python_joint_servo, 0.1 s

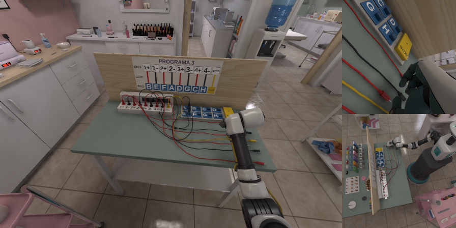R joints 31 20 97 -4 -87 1, 555 -428 45, -7 -35 -93, 98 -20 1, 10, tips 17 29 107, 18 65 107, 7 43 75, -10 40 66, -22 40 59. Torso joints 244. Base. Head -6 35. Camera 141 -13 567, 74 -8 -67, -10 -99 1
arm.servo_j([0.547, 0.354, 1.699, -0.070, -1.510, 0.019])
arm.gripper.move(0.010)
arm.move_thumb(0.017, 0.029, 0.107)
arm.move_index(0.018, 0.065, 0.107)
arm.move_middle(0.007, 0.043, 0.075)
arm.move_ring(-0.010, 0.040, 0.066)
arm.move_little(-0.022, 0.040, 0.059)
torso.move(0.244)
base.move(0.000, 0.000, 0.000)
head.move(-0.101, 0.603)

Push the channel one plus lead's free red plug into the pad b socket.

arm.servo_j([0.541, 0.356, 1.691, -0.076, -1.501, 0.004])
